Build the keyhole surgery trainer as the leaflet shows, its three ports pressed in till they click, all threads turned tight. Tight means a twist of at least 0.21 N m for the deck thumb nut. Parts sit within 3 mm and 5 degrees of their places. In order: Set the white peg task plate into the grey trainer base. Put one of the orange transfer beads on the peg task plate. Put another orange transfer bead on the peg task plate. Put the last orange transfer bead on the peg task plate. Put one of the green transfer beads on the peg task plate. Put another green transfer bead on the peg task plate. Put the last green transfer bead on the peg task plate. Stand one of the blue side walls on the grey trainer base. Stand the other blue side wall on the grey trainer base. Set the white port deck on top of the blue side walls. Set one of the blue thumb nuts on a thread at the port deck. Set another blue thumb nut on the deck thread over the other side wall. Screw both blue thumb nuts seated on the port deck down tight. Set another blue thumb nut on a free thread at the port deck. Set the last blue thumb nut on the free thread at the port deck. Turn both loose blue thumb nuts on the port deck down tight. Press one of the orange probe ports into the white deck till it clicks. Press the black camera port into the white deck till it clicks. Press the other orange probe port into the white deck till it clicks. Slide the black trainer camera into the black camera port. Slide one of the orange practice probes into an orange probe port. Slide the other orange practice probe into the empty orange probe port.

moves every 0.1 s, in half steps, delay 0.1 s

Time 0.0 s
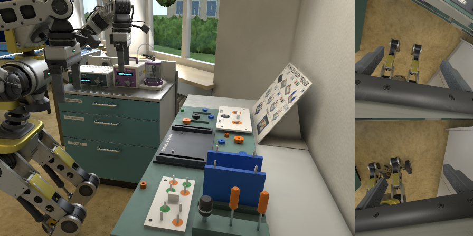C522 R425555418500600500502500400110e363517387 L446553499500600500502500400110e414511562

hold
R500494500 L500494500
R500482500e500482500 L500482500e500482500
R500464500e500464500 L500464500e500464500
R500452500e500454502 L500452500e500454500
R500450500e500454502 L500450500e500456498
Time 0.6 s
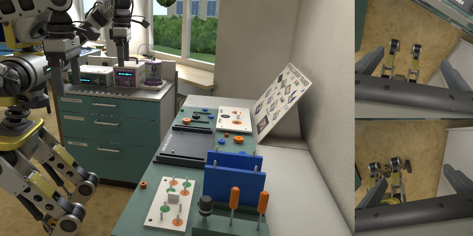C522 R425548418500600500502500400110e363510387 L446546499500600500502500400110e414505562

R500454500e500456502 L500452500e500456498
R500458500e500458500 L500456500e500458500
R500464500e500460498 L500464500e500460502
R500476500e499470496 L500478500e503466503
hold
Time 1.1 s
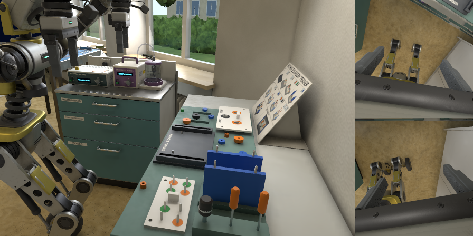C522 R425538418500600500502500400110e363501387 L446536499500600500502500400110e413496562

hold
hold
hold
hold
B503500497
B512500486
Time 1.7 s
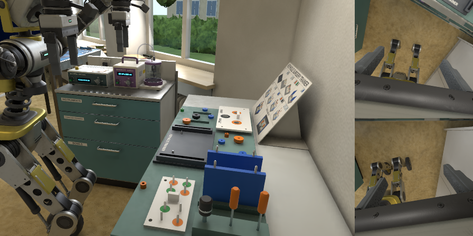C522 R425537418500600500502500400110e363499387 L446535499500600500502500400110e414494562

B526499470
B541498453
R503502497 L505502497 B551497441
R501502498 B557497434
B559497432
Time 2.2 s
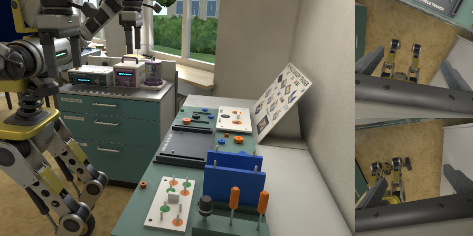C522 R430537406500600500487500401110e364499384 L464535483500600500487500401110e445494547

B558497434
B552497441
B541498452
B528499466
B514499483
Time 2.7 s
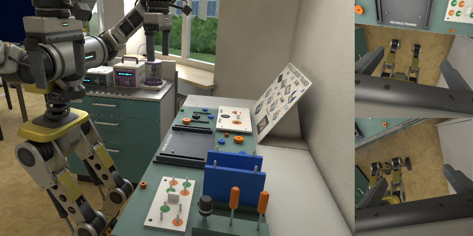C522 R435538389500600500467500406110e365500381 L483536457500600500467500406110e474494528

R499498502 L499498504 B509499503
B518500524
R504500501 B532502539
B539502544
R506502501 B533501536
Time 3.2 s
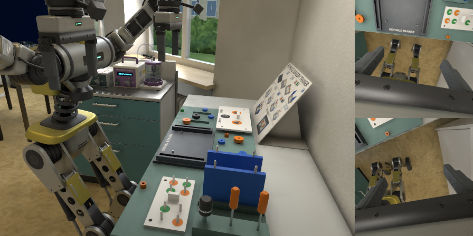C522 R447537387500600500470500405110e378499377 L493535457500600500470500405110e483493527

B518500519
hold
R492498500
hold
hold
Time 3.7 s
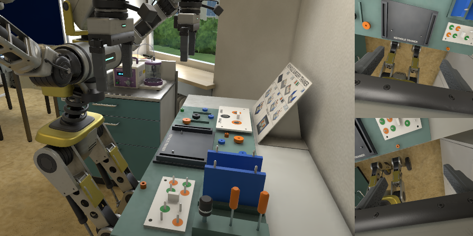C522 R463537388500600500476500403110e395499374 L505535461500600500476500403110e489494530

R502500500
hold
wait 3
R500500498
R496502493501504498500
R495504487503506497500
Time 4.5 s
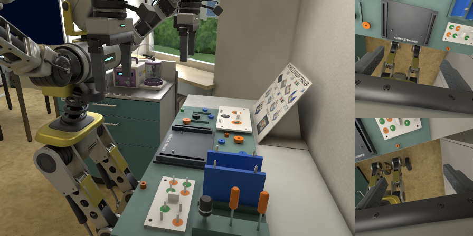C522 R463537388500600500476500403110e394500373 L505535461500600500476500403110e489494530

R494504481503508497500e485512495
R492506475505510495500e479514497
R489508472507510494500e475524491
R486512468507512494500e474532487
R488518466509514494500e474534487
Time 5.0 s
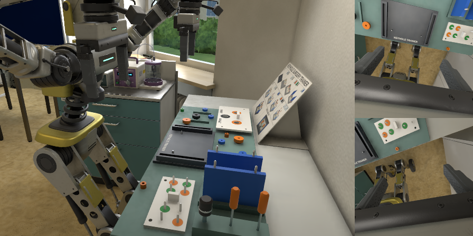C522 R461539382504600504469506405110e390504372 L505535461500600500476500403110e489494530

R488522468510514491500e474542486
R490526467510514491500e478548485
R493532471511512493500e484552483
R498538474513510495500
R503542479513508495500e496556482
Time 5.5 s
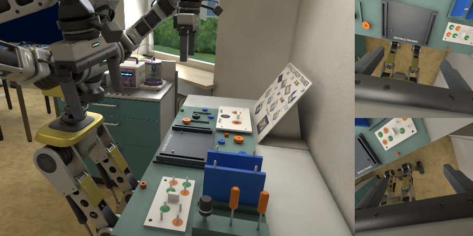C522 R459546373513598514457518411110e384519367 L505535461500600500476500403110e489494530

R511544485513506495500e502556483
R517544494514504497500e512556483
R525546500512502497500e521556483
R532544505510498498500e529554483
R538540512508494498500e537546483
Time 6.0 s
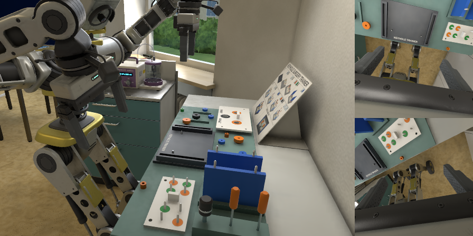C522 R462557371517595525455530416110e386531363 L505535461500600500476500403110e489494530

R543536519506492499500e544540488
R547532526502490500500e551536488
R550528527498490500500e555526491 Le500498498
R550520529496488501500e558514493
R552512531492486502500e561502496 Le499496502
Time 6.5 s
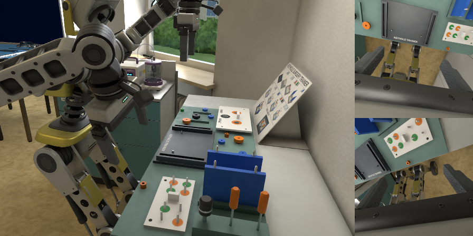C522 R475567376515594530462533414110e401542359 L505535461500600500476500403110e489493530

R550510531490486502500e559494499 Le496498501
R545504526488488501500e553488500 Le495500497
R538500524484490500500e550484503 Le502506500
R536496520482490500500e546478506
R533494517484490500500e543476506
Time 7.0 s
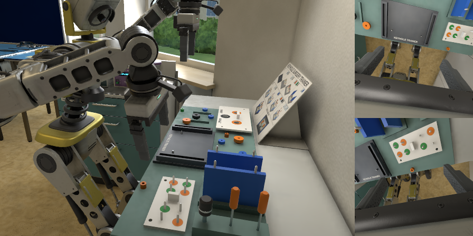C522 R486568383511597521471524407110e414540359 L505535460500600500476500403110e489493530

R530490514484492500500e537470508
R525490509484494500500e529470508
R520488506484496500500e527474508
R517490504485496499500e522480507
R513492503488496501500e516480507
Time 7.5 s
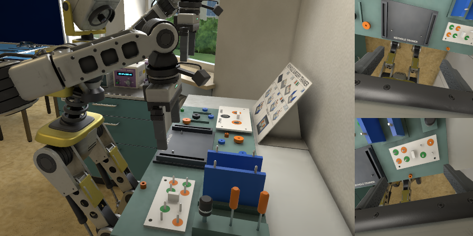C522 R494566387510599505478507403110e424532361 L505535461500600500476500403110e489493530

R510492500490498500500e512482506
R508492500494500499500e507486504
R504496501496500499500
hold
hold
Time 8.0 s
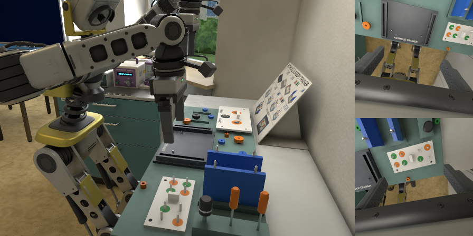C522 R496564387510599498479500402110e426529363 L505535461500600500476500403110e489494530

R499520502500498502460 L511512510500500500460
R499542504501498504460 L526528523500500500460
R501570506501500504460 L544546537500498500460
R500590508501500506460 L554558547500498500460
R498600511502498508464 L559564550500500500469
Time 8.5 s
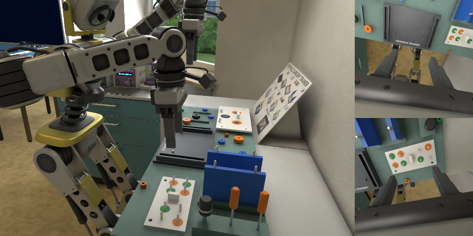C522 R496573388508600498480500402064e426531362 L510541465500600500477500403061e492496534

R500600510501498506500 L559564552500500500500e522530542
R501598512501498506500 L559564552500498500500e520528541
R498594511501498506500 L559564552e519532537
R500576508501500504500 L559564552
R501554504501500504500 L559564552
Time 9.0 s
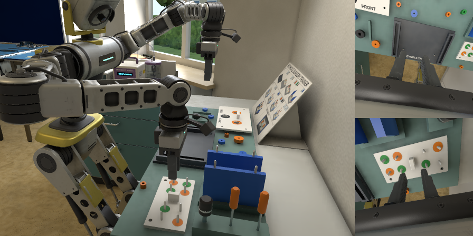C522 R496601391501600500482500402028e430540362 L527560480500600500478500402030e499507547

R500526502 L559564552500498500500
R500508500 L559564552
L559564552
L559564552e510532516
L559564550500498498500
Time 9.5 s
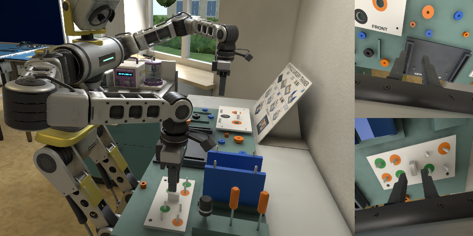C522 R496606391500600500482500402028e431541363 L543577494499600500479500402030e503518554

L556560548
L544550541
L531534528
L518516514
hold
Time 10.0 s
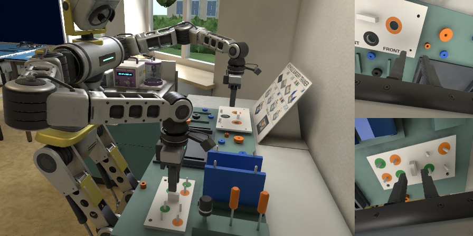C522 R496606391500600500482500402028e431541363 L555590504500600499479499402030e505525555

L500500500
hold
hold
hold
R500518502
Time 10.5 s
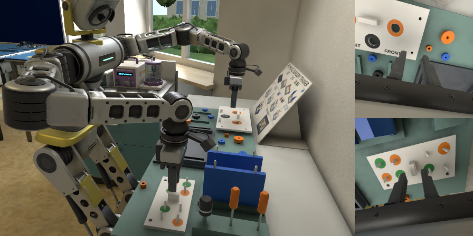C522 R496606391500600500482500402028e431541363 L556591505500600500479500402030e505525555

R501536504
R500546502
R500544500
R500534500
R500520500e504498501
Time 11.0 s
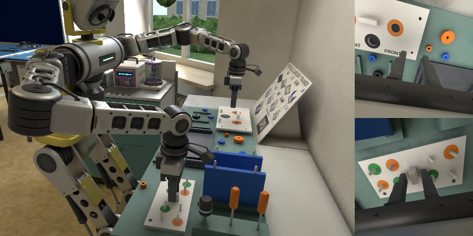C522 R496616391500600500482500402028e432544363 L556591505500600500479500402030e505525556

R500508500
hold
hold
R498500500500500500472
hold
R500500500
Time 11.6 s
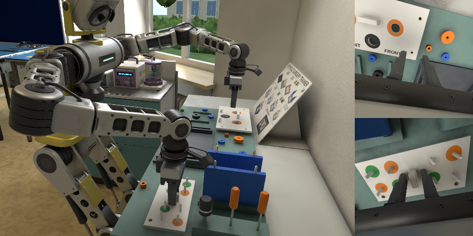C522 R496618392500600500482500402011e432544363 L556591505500600500479500402030e505525556

hold
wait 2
R501480506
R504462518
R509448545
R511450573
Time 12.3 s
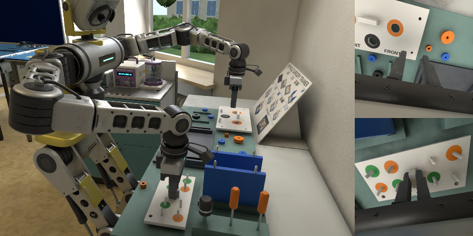C522 R497613394500600500482500402011e434542364 L556591505500600500479500402030e505525555

R515462591
R517476599
R517484601
R515486601
R515488601500502500500e567490548
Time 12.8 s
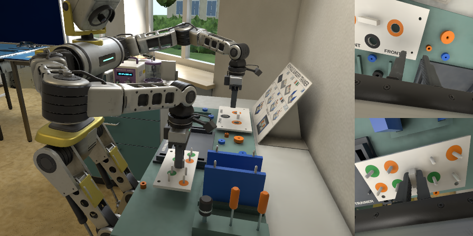C522 R501605419500600500482500402011e450540372 L556591505500600500479500402030e505525555

R515488601e566486554
R517488601
R515488601
R517488601
R515490601
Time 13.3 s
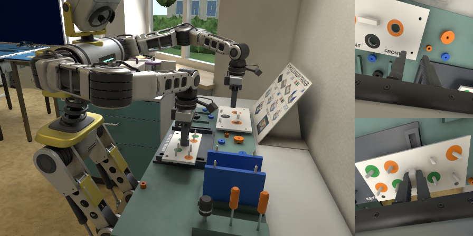C522 R505602444500600499481499402011e464538385 L556591505500600500479500402030e505526555

R516500597502502500500
R514512585
R510526559
R505534532
R503524512
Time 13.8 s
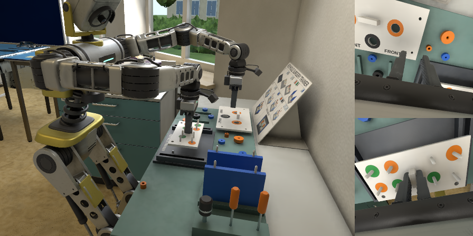C522 R509605468500600500480500402011e476541405 L556591505500600500479500402030e505526555

hold
R500498500
hold
hold
R500504498
R500512498
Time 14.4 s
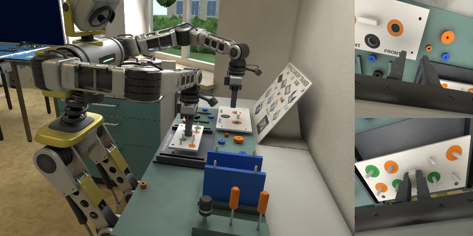C522 R509607469500600500480500402011e476542405 L556591505500600500479500402030e505526555

R500522500
R500526500
R500526500
R500524500
R500514500
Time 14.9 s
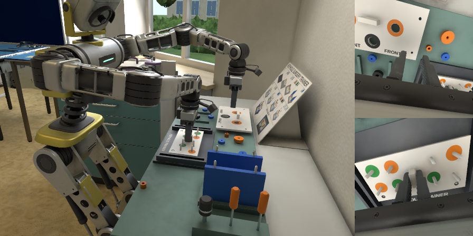C522 R509614468500600500480500402011e476545405 L556591505500600500479500402030e505526556

R498504500
hold
hold
R500502500500500500513
hold
hold
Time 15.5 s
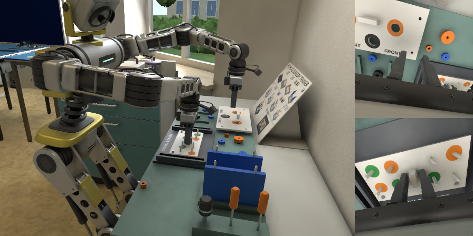C522 R509615468500600500480500402024e476546405 L556591505500600500479500402030e505526556

hold
R500488500500500500506
R500470500
R508450492
R523438482
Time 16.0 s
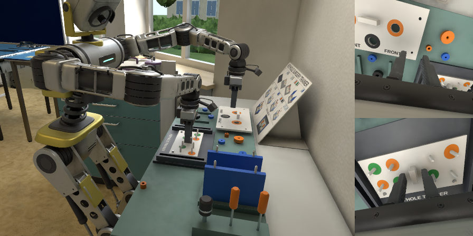C522 R509609468500600500480500402030e476543405 L556591505500600500479500402030e505526556

R541450466
R560478451
R574504440
R578516437
R578522437
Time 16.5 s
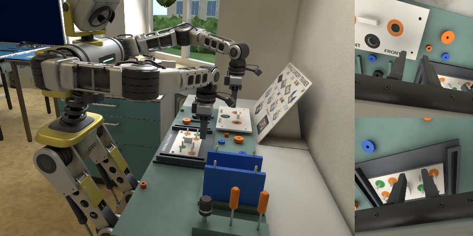C522 R526604455499600500480500402030e476542403 L556591505500600500479500402030e505526556

R578522439
R569518445500500498500
R552514457
R533508474
R514504491
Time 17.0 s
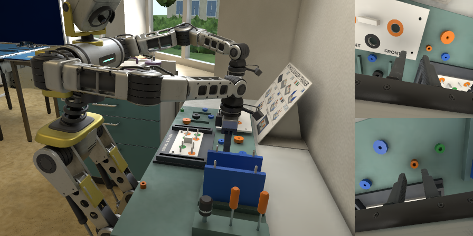C522 R541608442499600500480500402030e477545408 L556591505500600500479500402030e505526556

hold
hold
hold
R500518500
R500534500
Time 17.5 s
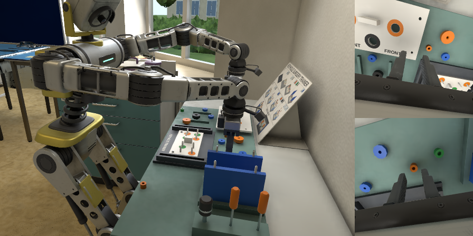C522 R542610442500600500480500402030e478546409 L556591505500600500479500402030e505526556

R500546500
R500544500
R500534502
R500520502
R500510500
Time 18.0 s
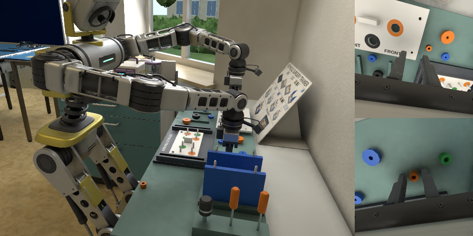C522 R542619442500600500480500402030e478551411 L556591505500600500479500402030e505526556

hold
hold
R500498500500500500470
hold
hold
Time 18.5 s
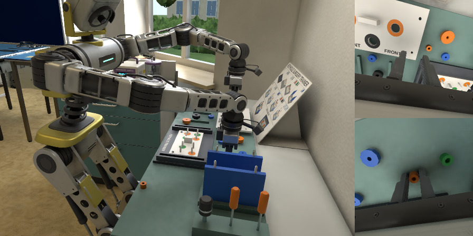C522 R542620442500600500480500402016e478551411 L556591505500600500479500402030e505526556

hold
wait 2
R497482505
R489466515
R474456537
R458460559e501468494
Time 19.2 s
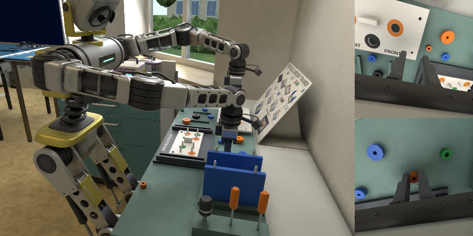C522 R539614446500600500480500402016e478548409 L556591505500600500479500402030e505526556

R449462571
R444466575
R444468577
R446470576
R447476574
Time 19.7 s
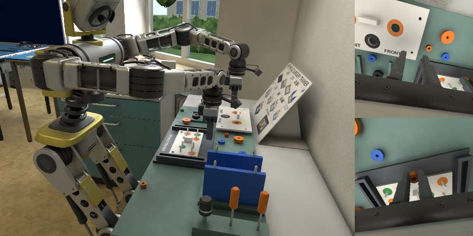C522 R525605466500600500480500402016e478541410 L556591505500600500479500402030e505526555

R451484565
R465504545
R483520524
R494518510
R499508502
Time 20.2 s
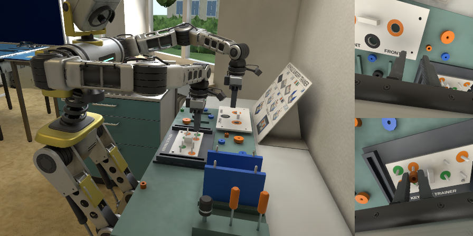C522 R517605476500600500480500402016e480541415 L556591505500600500479500402030e505526555

hold
hold
R500506500
R500514500
R500522500
R500524502
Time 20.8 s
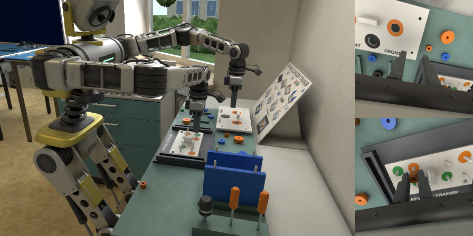C522 R517608476500600500480500402016e480543415 L556591505500600500479500402030e505526556

R500524502
R500524500
R500522498
R500520500
R500512500
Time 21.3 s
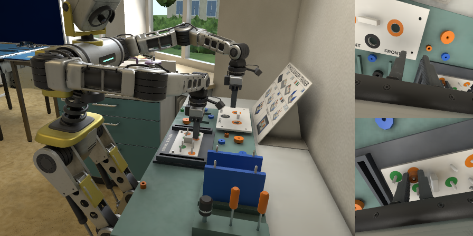C522 R517614476500600500480500402016e480546416 L556591505500600500479500402030e505526556

hold
hold
R500500500500500500510
hold
hold
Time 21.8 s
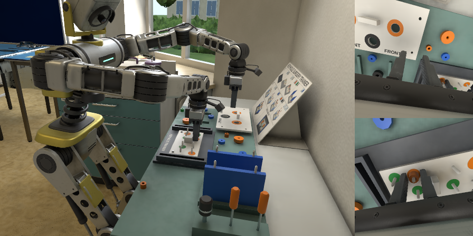C522 R517615476500600500480500402026e480546416 L556591505500600500479500402030e505526556

hold
R500488500
R500466500
R495442489 L496508493
R483428471 L492526481
R467438448500500500504 L486548466e509514477
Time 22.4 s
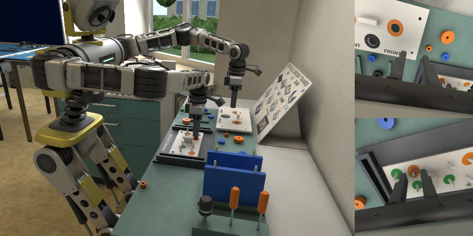C522 R516606474500600500480500402026e479540411 L555592504500600499479500402030e505527555

R454468425 L479568454e512520464
R447496412 L478572452
R444510408 L480558459
R444514408 L488534476500500500500
R444516408 L496514491
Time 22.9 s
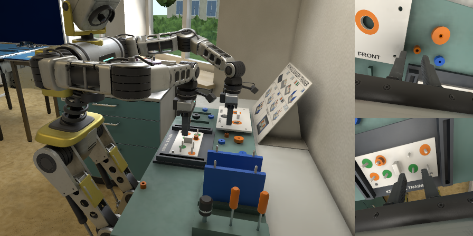C522 R503601453501600500480501402030e466538388 L550608493500600500479500402030e507532547

R444518408
R444516408 L500500500
R442514409
R444514408e405500438
R444516408e401500447
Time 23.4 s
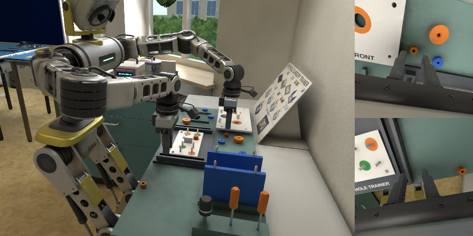C522 R489605431501600500480501402030e449540371 L550609492500600500479500402030e507533547

R444514408
R450512419
R461512437
R476508460
R490502484
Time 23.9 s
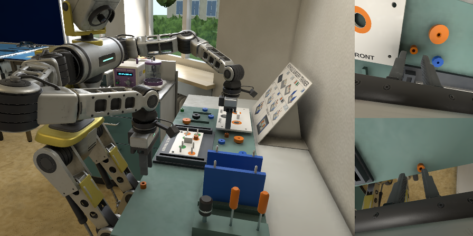C522 R475608409500600501480501402030e423541361 L550608492500600500479500402030e507533547

hold
hold
R500500500
L500508500
L500526500
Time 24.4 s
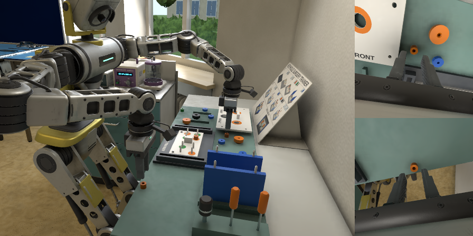C522 R474609407500600500480500402030e420541360 L550609492500600500479500402030e507533547

L500540500
L500546500
L500540500
L500528500
L500514500
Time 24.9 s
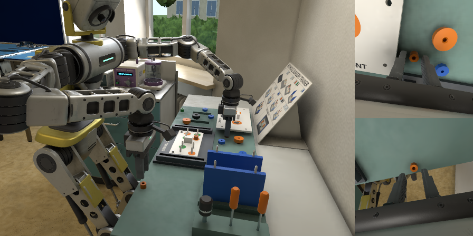C522 R474609407500600500480500402030e420542360 L550619492500600500479500402030e508539545

hold
hold
L500500500500500500470
hold
hold
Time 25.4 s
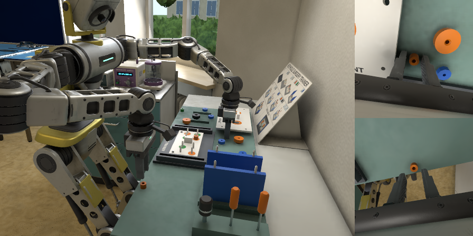C522 R474609407500600500480500402030e420542360 L550620492500600500479500402017e508539545

hold
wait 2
L496482499
L485462497e498468509
L462446495
L437444492
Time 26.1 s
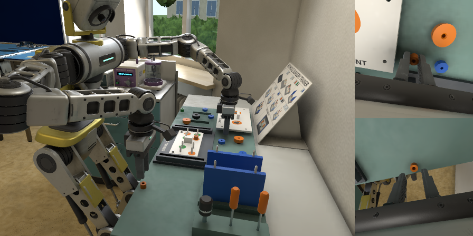C522 R474609407500600500480500402030e420541360 L548614492500600500479500402016e508536546

L420454490
L411466490
L405474489e490464517
L405476487e490464509
L409482488500498502500e493472504
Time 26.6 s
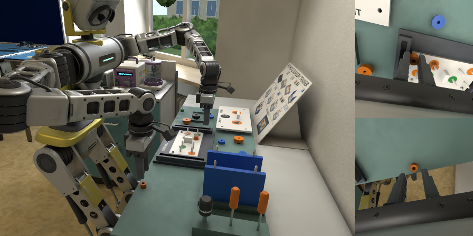C522 R474609407500600500480500402030e420541360 L525604489501600500479500402016e505525554

L420492490e495480497
L445508492e499494494
L470522495
L487520499
hold
